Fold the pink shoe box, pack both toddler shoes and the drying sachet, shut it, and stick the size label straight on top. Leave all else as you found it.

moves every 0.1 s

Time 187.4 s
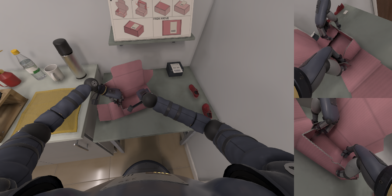C554 R493653353509598520455487588053t515512624i523580625m507580625r490540566l479539559e572615289 L451660353500600504401501486000t513463623i523452625m505450623r490457554l478458551e397602280 E497554

hold
hold
hold
R501506506498500498500t501504500
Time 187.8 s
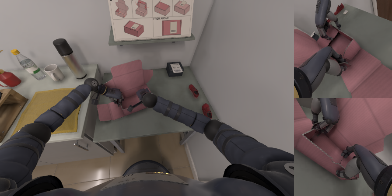C554 R493653353509598519455487588052t515512624i523580625m506580626r490540566l479539559e572615289 L451660353500600504401501486000t513463623i523452625m505450623r490457554l478458551e397602280 E497554

R504509507496501495500 L496525499
R505510508495502494500e496494507
R505510508495502494500
R505509509496501493500t499504500m500499500
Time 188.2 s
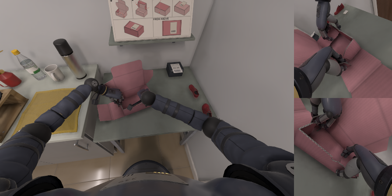C554 R495656354518598513456496590052t516513624i523580625m506581626r490540566l479539559e571614291 L451660353500600504401501486000t513463623i523452625m505450623r490457554l478458551e398602280 E497554

R506509509496501492500
R506508509496502492500
R506508509496502492500t498503500
R506507508497501492500
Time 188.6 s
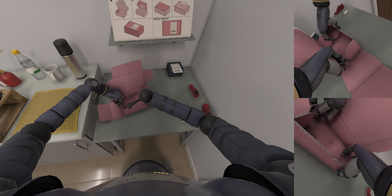C554 R499658355529595508457505590051t516514625i523580625m507581626r490540566l479539559e567612294 L451660353500600504401501486000t513463623i523452625m505450623r490457554l478458551e398603280 E497554

R507506508498501493500
R508506509499501494500
R508506509500500494500m499498499
R507505508t499502500
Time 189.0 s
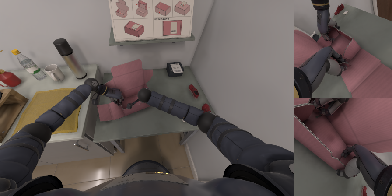C554 R501658356536593508457509590051t515515625i523580625m508582625r490540566l479539559e566611295 L452660353501600504401501486000t513463623i523452625m505450623r490457554l478458551e398603280 E497554

Rm497496499
Rt499501500m497496500
Rm497495500
Rm496495500
hold
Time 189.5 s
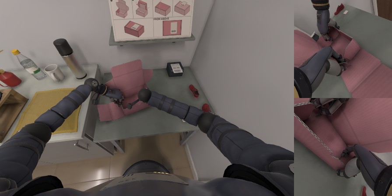C554 R501658356536593508457509590051t515514625i523580625m508582625r490540566l479539559e566611295 L452660353501600504401501486000t513463623i523452625m505450623r490457554l478458551e398603280 E497554

Rt499500499m496494500
Rm496494500
R506504506499501498500
R508503507498495498500t500501500m496493500
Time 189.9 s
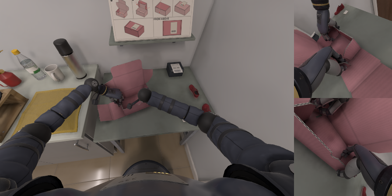C554 R501658356536593508456509589052t514514624i523580625m507582625r490540566l479539559e566611296 L452660353501600504401501486000t513463623i523452625m505450623r490457554l478458551e398603280 E497554

R511501507497488497500t501500500
R513500507496485497500
R514500506496485498500
R514500505496485498500
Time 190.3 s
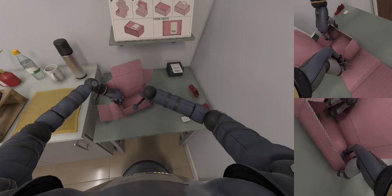C554 R503657356536593512437514576052t515514624i523580625m506583626r490540566l479539559e573608297 L452660353501600504401501486000t513463623i523452625m505450623r490457554l478458551e398603280 E497554

R514500504496484499500m497491498
R513501505497484499500
R512502506497485499500m498489497
R511503507497484500500m498488497e517489504
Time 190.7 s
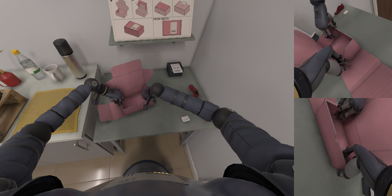C554 R507656356532593518419517556053t515514624i523580625m505584626r490540566l479539559e580605297 L451660353501600504401501486000t513463623i523452625m505450623r490457554l478458551e398603280 E497554

R510503509498484500500e516488504 L496526498
R509503509498484500500m499488498
R509503509498485500500t500504500i500496500m500495499
R507504508499491500500i500495500m501499500
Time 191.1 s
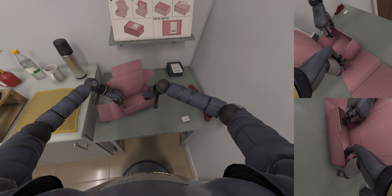C554 R509655358526594523407517533051t515515624i523579625m505582625r490540566l479539559e585600299 L451660353500600504401501486000t513463623i523452625m505450623r490457554l478458551e398602280 E497554

Rt500504500m501500500
Rt500504500i500496500m501500500
Ri500496500
Rt500503500i500496500m499500500
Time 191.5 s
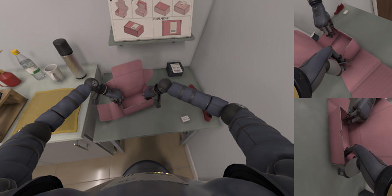C554 R509655358525594524406517531044t515520624i523573625m507585625r490541566l479539559e586599299 L451660353500600504401501486000t513463623i523452625m505450623r490457554l478458551e398602280 E497554

Rt500503500i500496500
Ri500501500
Rt500503500i500501500
hold
Rt500502500m499500500
Rt500502500
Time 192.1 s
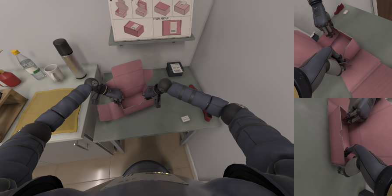C554 R509655358525594524406517531041t515524624i523573625m507586625r490541566l479539559e586599299 L451660353500600504401501486000t513463623i523452625m505450623r490457554l478458551e397602280 E497554

Rt500502500
Rt500502500
Rt500502500
hold
Rt499502500
Rt500501500i500498500m500498500r500500499
Rt500504499i500496499m500496500r500500498l500500498
Rr500500497
